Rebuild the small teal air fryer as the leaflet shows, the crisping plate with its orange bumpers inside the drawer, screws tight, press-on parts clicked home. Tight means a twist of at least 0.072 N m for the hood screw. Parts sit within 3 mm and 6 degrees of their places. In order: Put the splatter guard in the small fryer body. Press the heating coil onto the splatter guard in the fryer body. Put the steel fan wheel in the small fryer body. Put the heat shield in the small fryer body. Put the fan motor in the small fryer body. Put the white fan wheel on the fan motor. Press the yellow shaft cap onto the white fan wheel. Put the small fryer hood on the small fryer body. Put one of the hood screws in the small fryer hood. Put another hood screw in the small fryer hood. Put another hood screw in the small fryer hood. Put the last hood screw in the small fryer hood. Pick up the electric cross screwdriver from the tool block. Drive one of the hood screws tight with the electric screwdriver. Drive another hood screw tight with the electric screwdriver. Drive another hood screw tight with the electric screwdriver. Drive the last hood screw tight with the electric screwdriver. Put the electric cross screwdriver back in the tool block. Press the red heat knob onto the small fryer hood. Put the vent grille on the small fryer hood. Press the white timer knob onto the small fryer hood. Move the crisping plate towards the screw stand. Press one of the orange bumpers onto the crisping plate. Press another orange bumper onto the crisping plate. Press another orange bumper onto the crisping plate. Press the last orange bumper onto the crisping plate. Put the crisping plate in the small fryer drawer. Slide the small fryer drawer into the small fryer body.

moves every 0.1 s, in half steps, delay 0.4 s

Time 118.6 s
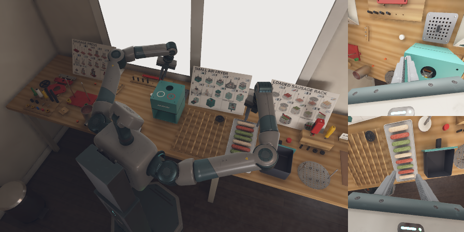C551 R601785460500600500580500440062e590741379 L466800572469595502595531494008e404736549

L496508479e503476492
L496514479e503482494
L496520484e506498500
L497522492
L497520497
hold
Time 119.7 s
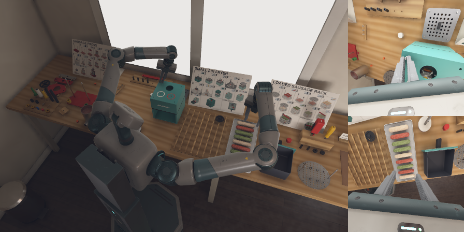C551 R601785460500600500580500440062e590741379 L466805569468595502595532493008e404733548

hold
L497498500500500500513
hold
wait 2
L499488499
L499464499
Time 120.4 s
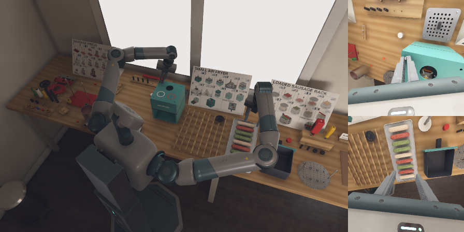C551 R601785460500600500580500440062e590741379 L466805569469595502595531493008e404734548

L484452504
L460458511500498497500
L429484523500498494500
L401510534499496490500e400514510
L383532544499496487500e381524509
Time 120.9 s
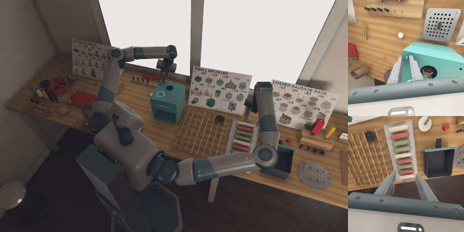C551 R601785461500600500580500440062e590741379 L466803569468595502595532493021e404733548

L376544548499496487500
L374550547500496489500
L377552544500496489500
L379554543500496489500
L380556544500498489500e391548485
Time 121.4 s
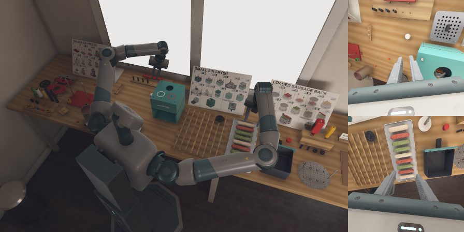C551 R601785460500600500580500440062e590741379 L452801574473596501596527495021e388733549

L380558544500498489500e397544479
L380558544500496489500e401546475
L380560544500496489500e407548472
L380562544500496489500e418544472
L381564543501496490500
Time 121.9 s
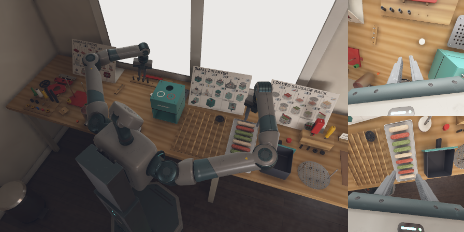C551 R601785461500600500580500440062e590741379 L427812584481598500598519497021e362742548

L384564543501496490500
L386566541501496490500
L386570541501498490500
L390574540501498490500
L394578539501498490500
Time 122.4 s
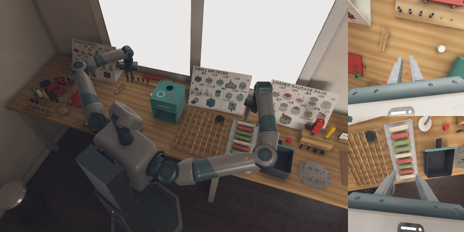C551 R601785461500600500580500440062e590741379 L402825594490599499599510500021e342752542

L415574531503496492500e479524487
L445568519
L475548509
L492526500
hold
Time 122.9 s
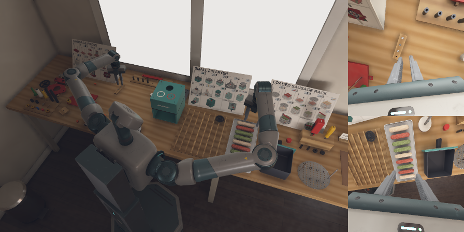C551 R601785461500600500580500440062e590741379 L379840603498600499600502502021e330760536

L500500497
hold
hold
hold
hold
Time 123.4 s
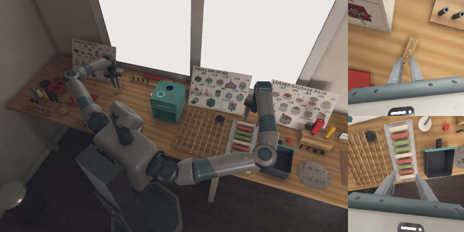C551 R601785461500600500580500440062e590741379 L372850606500600500600500503021e328763535

L503496497
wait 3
L503512497
L504526496
L504534496
L501532496
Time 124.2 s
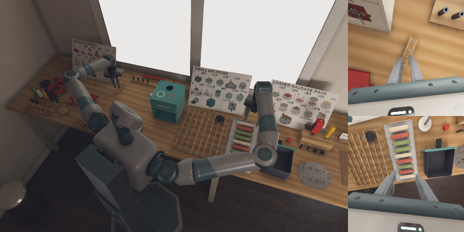C551 R601785461500600500580500440062e590741379 L372850606500600500600500503021e329763535

L500520497
hold
hold
L500498497500500500479
hold
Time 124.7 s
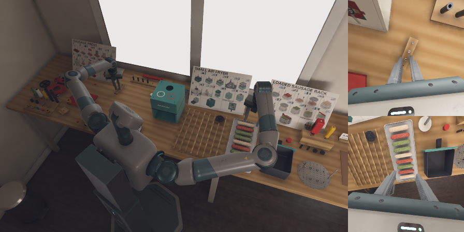C551 R601785461500600500580500440062e590741379 L373856606500600500600500503021e330764536

hold
hold
hold
hold
L499470499
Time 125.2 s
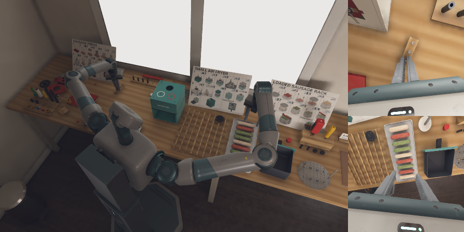C551 R601785461500600500580500440062e590741379 L373857606500600500600500503008e330765536

L501438499
L506402497
L517380491e497470497
L540376483e507462501
L565382474500502500500
L589396464
L605406460497504500500
L613418457
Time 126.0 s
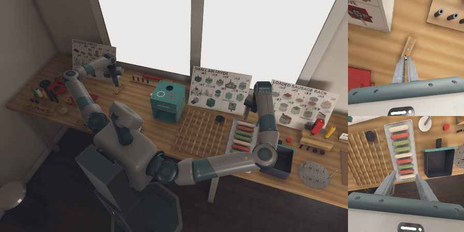C551 R601785461500600500580500440062e590741379 L373844606500600500600500503008e328762534

L617426456
L620434453500502500500
L624438452500504500500e568458531
L627442452e572456529
L629444450e582454531
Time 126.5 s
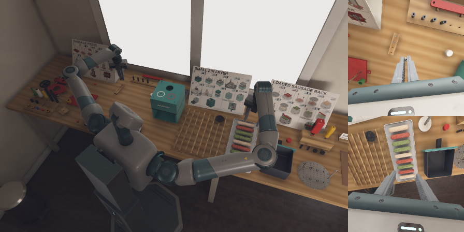C551 R601785461500600500580500440062e589741379 L391823599500600500600500502008e333755537

L629448450499502499500e586460529
L630450452499504499500e592460527
L630454452e599460525
L631458450e603460521
L631460450501502499500
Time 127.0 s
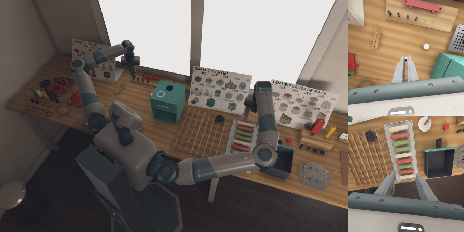C551 R601785461500600500580500440062e590741379 L414811591499600500600501500008e346746543

L631462450501504499500
L631464450
L633468449499504499500e622470505
L634472450e626472501
L634476450e629476495
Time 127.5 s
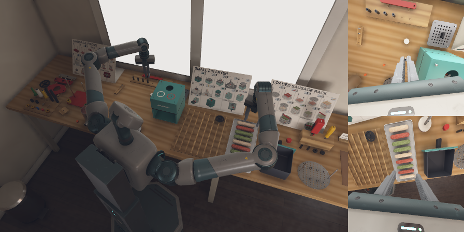C551 R601785461500600500580500440062e590741379 L444801580499600500600501498008e366737547

L636480449501504499500e630484491
L634488450e633490485
L631498450501504499500e631496481
L623512453e624506480
L593526463e595514484
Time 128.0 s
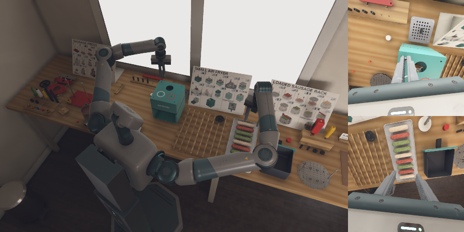C551 R601785461500600500580500440062e590741379 L473794570499600499600501496008e390731548

L558536476
L525528489
hold
L499504499
hold
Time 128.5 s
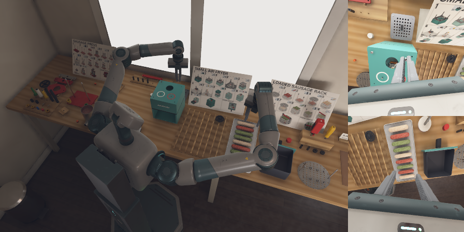C551 R601785460500600500580500440062e590741379 L499795560499600500600501494008e415730545

hold
hold
hold
hold
L493498501
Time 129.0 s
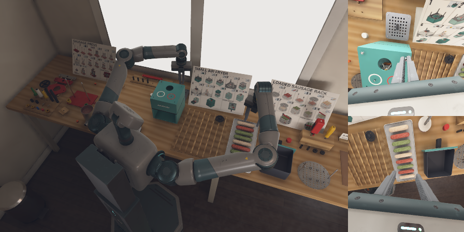C551 R601785460500600500580500440062e590741379 L503799559500600500600500493008e418732545

hold
L493498501
hold
hold
hold
L497504494499500493500
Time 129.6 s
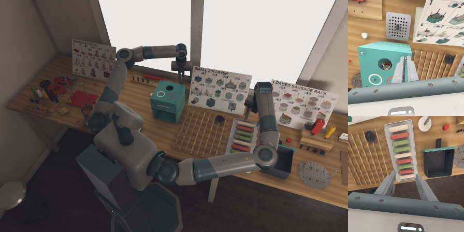C551 R601785460500600500580500440062e590741379 L503799559500600500600500493008e418732545

L497510492497500486500
L497520492497500486500
L496526493
L496530496
L497528497
L499518499
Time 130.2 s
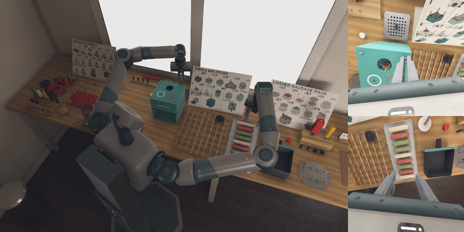C551 R601785460500600500580500440062e590741379 L502800558504600499600496494008e416733545

hold
hold
hold
L496498499501500499513
hold
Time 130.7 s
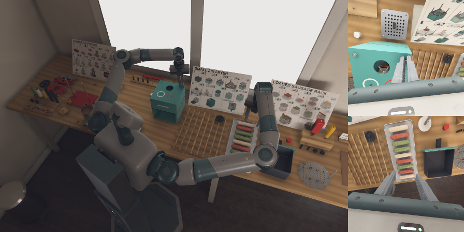C551 R601785460500600500580500440062e590741379 L503805558507600498600493493008e413736547

hold
hold
L497494500
L497472500
L493446501
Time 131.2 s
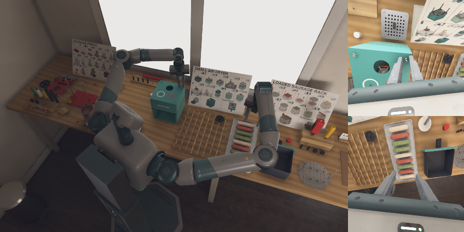C551 R601785460500600500580500440062e590741379 L502806558507600499600493494021e413736547

L475428509e490468493
L452428517e467468496
L419448533499498501500e441478503
L391474544
L374498553500498503500
L367516554500498503500
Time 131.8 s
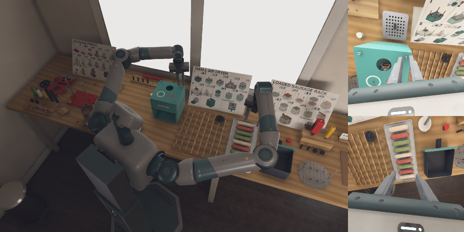C551 R601785460500600500580500440062e590741379 L501799558507600499600493493021e412733547

L369526553500496503500e397526510
L369534553e398528506
L371538553500496503500e402530502
L373542551e405534499
L373546551500498503500
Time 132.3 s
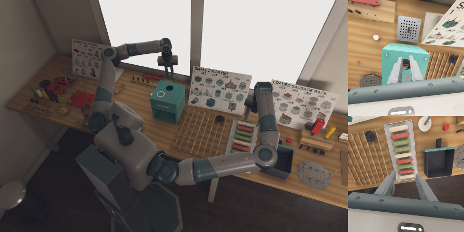C551 R601785461500600500580500440062e590741379 L481794567506600499600494495021e393732548

L373550551500498503500
L374552550500496503500
L376552551
L377554550501498504500e426534483
L379556548501498504500e435530483
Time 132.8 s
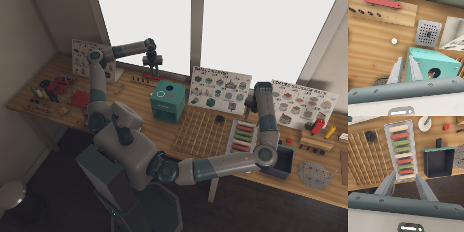C551 R601785460500600500580500440062e590741379 L454802579505600499600495497021e371738549

L379558548
L379558548500496503500
L379560548
L381562548501496501500
L383564547503498503500
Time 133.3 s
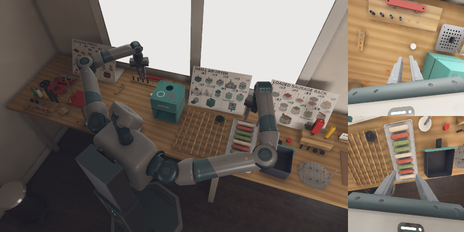C551 R601785461500600500580500440062e590741379 L431813589504600499600496498021e353747546

L383564547503498503500e466526486
L383566547501498504500
L387570546
L390574543500496503500
L400578538
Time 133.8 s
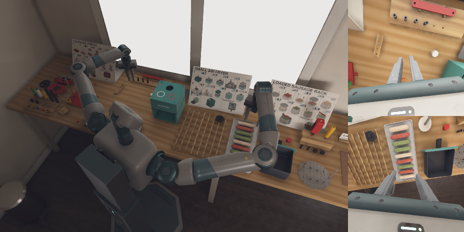C551 R601785461500600500580500440062e590741379 L404827600502600499600498501021e341755541

L428570527
L459558516
L484536504504500501500
hold
hold
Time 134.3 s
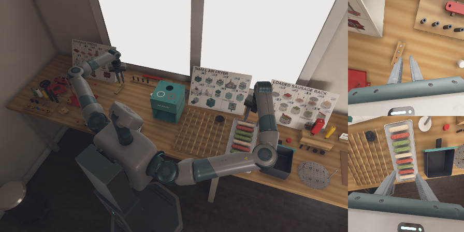C551 R601785461500600500580500440062e590741379 L381842610501600499600499502021e336761539

L500498497
L501498499500500500500
hold
hold
L500496497
